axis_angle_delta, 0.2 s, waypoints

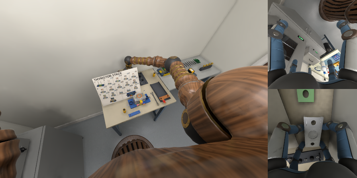R 815 -250 24, 11 0 -99, 61 -79 7, 78, tips 0 -48 179, 54 1 179, 1 49 180, -52 -1 179. L 128 527 514, 0 0 -100, 0 -100 0, 195, tips 0 110 179, 110 0 179, 0 -110 179, -110 0 179. Base. Head -22 55. Camera 104 -27 849, 53 -22 -82, -38 -93 0

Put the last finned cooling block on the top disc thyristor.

right position: 0.0 0.0 0.0; gripper: 6.0; thumb: 0.0 1.6 -0.7; index: -3.1 -0.2 -1.1; middle: -0.2 -2.6 -1.1; ring: 2.9 0.1 -1.0
left position: 0.0 0.0 0.0; rotation: 0.19 -0.98 -0.01 0.1
base: 0.0 0.0 0.0
head: 0.1 0.0
